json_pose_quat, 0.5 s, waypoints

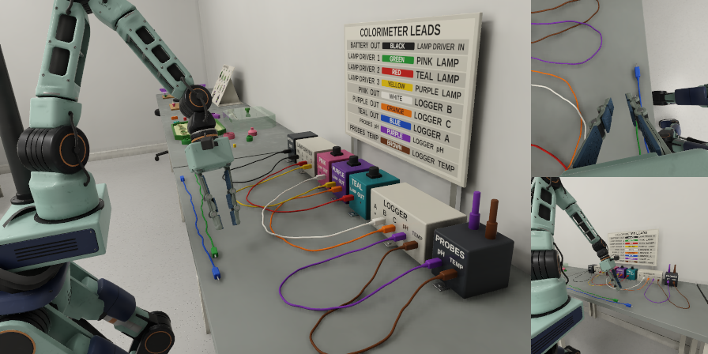R 370 -115 868, 8 -42 -91, -98 -17 0, 30. Base. Camera 233 -973 1266, 25 91 -33, 95 -29 -7
{"arm": {"position": [0.370, -0.115, 0.868], "rotation": [0.138, 0.748, -0.627, 0.167], "gripper": 0.030}, "base": [0.000, 0.000, 0.000]}

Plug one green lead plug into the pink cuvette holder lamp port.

{"arm": {"position": [0.334, -0.105, 0.830], "rotation": [0.157, 0.664, -0.717, 0.144]}}
